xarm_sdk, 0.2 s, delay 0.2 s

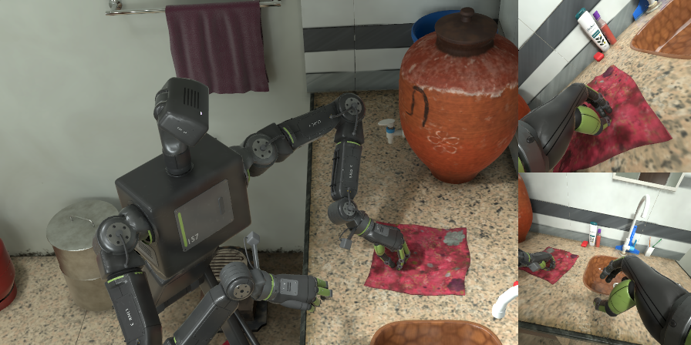R 413 60 1096, -15 50 -85, 80 57 19, 40, tips 15 19 124, 23 74 125, 6 74 125, -10 40 66, -22 39 60. L 354 421 876, 18 13 -98, -80 -56 -22, 2, tips 15 -40 123, 24 -56 125, 6 -57 125, -10 -40 66, -21 -39 60. Camera 1301 -689 2413, -63 46 -63, 65 76 -10
right.set_servo_cartesian([413.4, 60.5, 1095.9, 167.2, -28.9, 132.0])
right.set_gripper_position(353)
right.move_thumb(15.1, 19.2, 124.0)
right.move_index(23.4, 74.1, 125.0)
right.move_middle(6.0, 74.0, 124.9)
right.move_ring(-9.9, 40.2, 66.4)
right.move_little(-21.5, 39.2, 60.0)
left.set_servo_cartesian([354.2, 421.0, 875.9, -167.4, 0.0, -54.8])
left.set_gripper_position(15)
left.move_thumb(14.7, -39.8, 123.3)
left.move_index(23.8, -56.3, 125.2)
left.move_middle(6.0, -56.6, 125.0)
left.move_ring(-10.0, -40.2, 66.1)
left.move_little(-21.0, -39.1, 59.6)

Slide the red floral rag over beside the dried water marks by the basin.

right.set_servo_cartesian([424.3, 87.6, 1060.3, 171.6, -23.1, 133.6])
right.set_gripper_position(356)
right.move_thumb(15.2, 18.9, 124.1)
right.move_index(23.4, 74.3, 125.0)
right.move_middle(6.0, 74.2, 124.9)
right.move_ring(-9.9, 40.2, 66.5)
right.move_little(-21.3, 39.2, 60.1)
left.set_servo_cartesian([332.3, 374.7, 874.8, -172.0, -0.3, -58.2])
left.set_gripper_position(78)
left.move_thumb(15.6, -32.5, 125.7)
left.move_index(23.3, -55.7, 125.3)
left.move_middle(6.0, -56.7, 125.0)
left.move_ring(-10.1, -40.4, 65.9)
left.move_little(-21.5, -39.2, 59.5)
